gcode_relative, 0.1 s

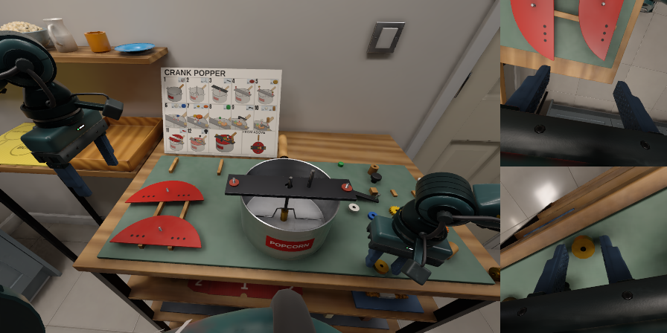R 352 -232 872, 0 0 -100, 16 99 0, 39. L 364 360 1032, 0 -1 -100, -100 -8 0, 78. Base. Head 9 41. Camera 113 13 1311, 75 12 -65, 16 -99 0

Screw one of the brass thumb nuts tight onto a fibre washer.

T1 G91 G1 X-0.4 Y0.0 Z-0.5
